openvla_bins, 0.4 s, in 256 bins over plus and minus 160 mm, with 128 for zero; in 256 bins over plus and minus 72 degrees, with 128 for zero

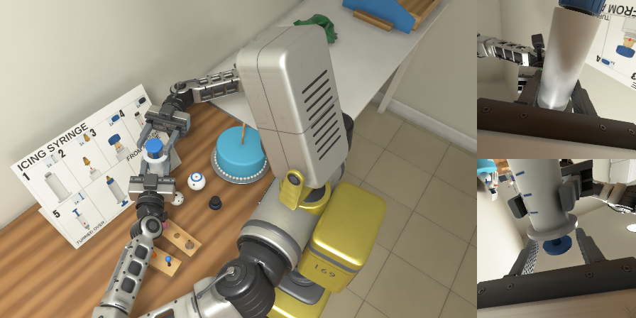R -214 -32 966, -25 73 -64, 97 24 -10, 60. L -217 -4 1021, 0 -83 56, -100 -4 -5, 45. Base. Camera 1915, 6 -61 -79

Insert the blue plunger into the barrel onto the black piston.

128 127 126 128 128 128 140 128 128 128 128 128 128 80 128 128 128
